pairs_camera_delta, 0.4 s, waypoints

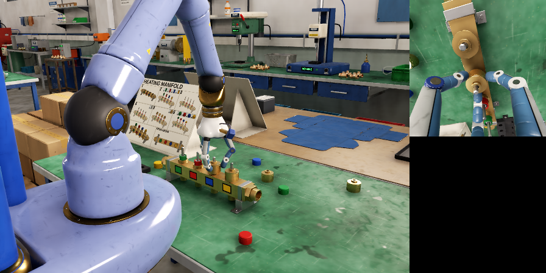R 26 82 1091, 3 96 29, -100 4 -3, 37, tips 0 -28 147, 21 13 146, -23 14 147. Base. Camera 506, -3 -95 -30

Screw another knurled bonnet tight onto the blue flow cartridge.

position x=+1 y=+0 z=+0 rotation rx=+0.0 ry=+1.5 rz=+0.5 grip=-18 thumb thumb_x=+0 thumb_y=+11 thumb_z=-3 index index_x=-13 index_y=-7 index_z=-5 middle middle_x=+13 middle_y=-8 middle_z=-5
